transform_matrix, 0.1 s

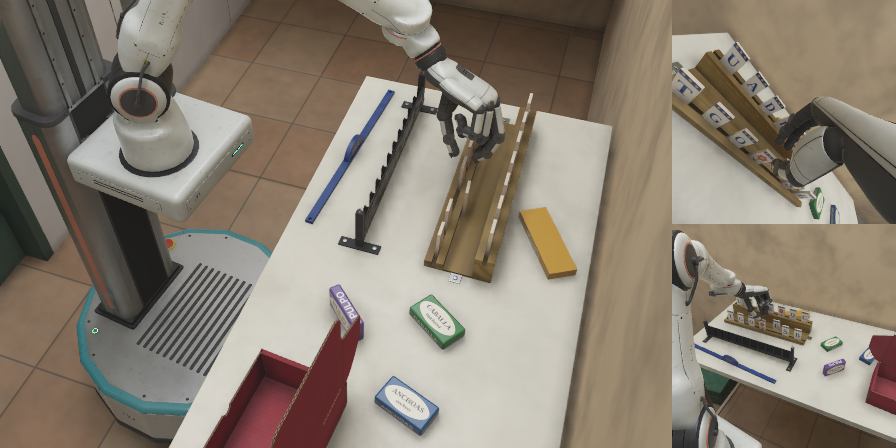R 668 234 108, 14 -32 -94, 98 15 9, 27, tips 21 43 176, 33 90 178, 9 91 178, -14 57 94, -30 56 85. Base. Camera 934 -836 1118, -31 58 -75, 89 45 -2
matrix: -0.110 0.984 0.139 0.668 0.935 0.150 -0.322 0.234 -0.337 0.094 -0.937 0.108; gripper: 0.027; thumb: 0.021 0.043 0.176; index: 0.033 0.090 0.178; middle: 0.009 0.091 0.178; ring: -0.014 0.057 0.094; little: -0.030 0.056 0.085
base: 0.000 0.000 0.000

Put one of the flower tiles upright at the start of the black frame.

matrix: -0.110 0.984 0.139 0.669 0.935 0.150 -0.321 0.234 -0.336 0.094 -0.937 0.104; gripper: 0.023; thumb: 0.021 0.046 0.176; index: 0.033 0.086 0.178; middle: 0.009 0.087 0.178
